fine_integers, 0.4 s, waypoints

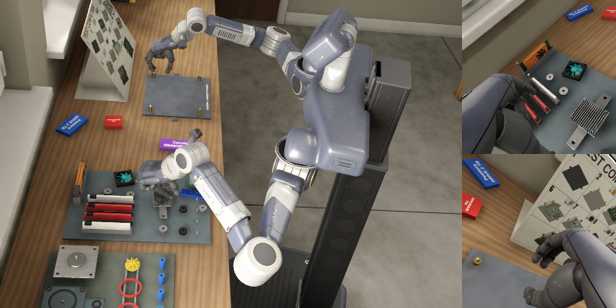R 611 -335 142, 1 -1 -100, 100 8 1, 35, tips 15 22 125, 23 72 125, 6 73 125, -10 40 66, -21 39 60. L 445 242 153, -3 -21 -98, -99 11 1, 72, tips 15 12 123, 15 -105 124, 6 -44 74, -10 -40 66, -21 -39 60. Base. Camera 137 1336 1293, 8 -75 -66, -97 -20 11
61094,-33516,14242,21239,23012,-6,3526,1480,2223,12465,2329,7209,12537,581,7288,12547,-963,3975,6577,-2103,3875,5992,44485,24226,15342,19834,-22080,2112,7198,1511,1229,12299,1515,-10544,12368,587,-4395,7421,-995,-4034,6626,-2129,-3888,5954,0,0,0

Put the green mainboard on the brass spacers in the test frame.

56704,-24612,14167,19530,24579,37,2877,1525,2801,12315,2330,6846,12438,581,6882,12392,-962,4070,6469,-2114,3979,5830,44781,21329,13535,19441,-22043,2518,7188,1501,1198,12309,1549,-10566,12420,586,-4394,7411,-1008,-4060,6612,-2087,-3866,5970,-9,-5,0
